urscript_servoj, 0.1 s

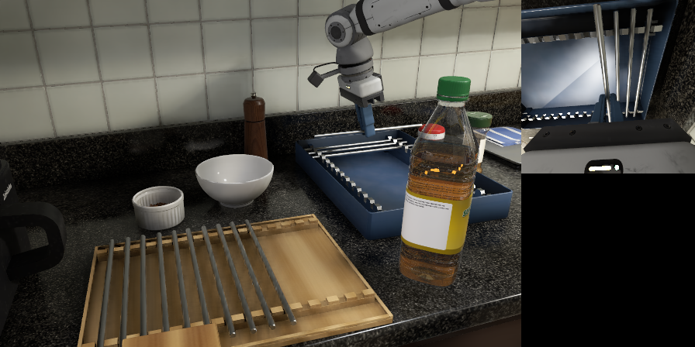R joints -23 60 49 -14 77 -62, 729 227 1005, 0 -26 -97, 100 -3 0, 7. Torso joints 569. Base. Camera -90 693 1294, 89 -24 -39, -28 -96 -3
servoj([-0.4010, 1.0457, 0.8609, -0.2427, 1.3475, -1.0745])
rq_move(238)
set_torso([0.569])
set_base([0.000, 0.000, 0.0000])

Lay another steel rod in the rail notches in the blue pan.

servoj([-0.4011, 1.0449, 0.8616, -0.2429, 1.3477, -1.0744])
rq_move(255)
